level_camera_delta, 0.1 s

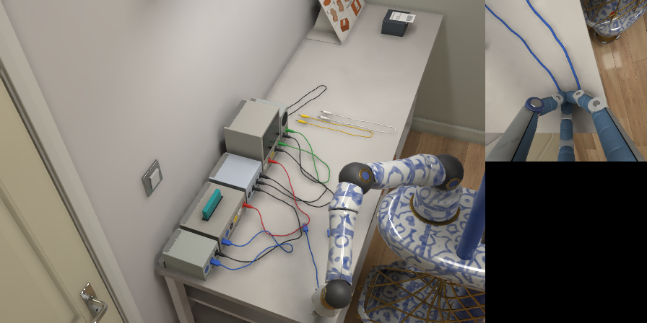R 127 1451 801, -10 92 39, 25 40 -88, 0, tips 0 -5 147, 5 4 147, -5 4 146. Base. Camera 2287, -6 71 70, 100 8 0

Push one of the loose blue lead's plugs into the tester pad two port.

R501500495500500500527t500522486i473484478m525485480 B500500500
